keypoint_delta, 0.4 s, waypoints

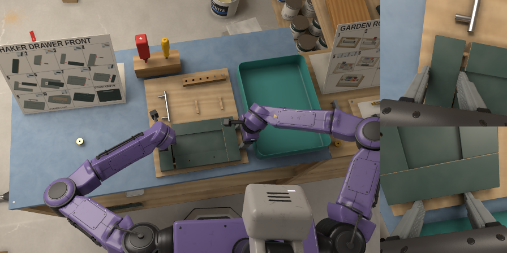R 192 1178 377, -14 99 -2, -14 0 99, 70. L -108 1170 356, -4 98 20, 99 1 14, 49. Base. Camera 2066, 0 94 34, 100 0 0

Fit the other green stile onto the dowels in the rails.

R498500500497499499496499499 L500500500517500502487501498 B500500500
